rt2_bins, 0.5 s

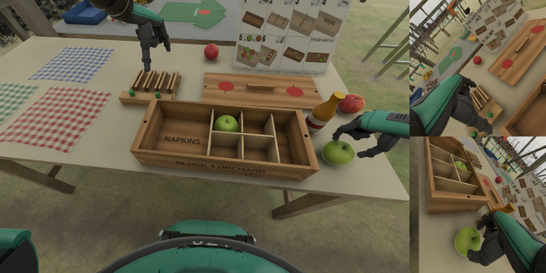R 371 -376 79, 1 -1 -100, 75 66 0, 34, tips 15 13 124, 15 80 126, 6 44 74, -10 41 64, -21 39 58. L 558 158 209, -1 0 -100, -94 35 1, 65, tips 15 7 124, 15 -101 125, 6 -44 74, -10 -40 66, -22 -39 59. Base. Head 3 49. Camera 135 4 452, 55 3 -83, 5 -100 -1

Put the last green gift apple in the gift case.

0 127 128 126 128 128 128 135 128 123 128 128 134 128 128 128 128 128 127 129 128 128 130 128 128 128 128 128 128 83 128 128 128 128 128 128 128 128 128 128 128 128 128 128 128 128 128 128 128 128
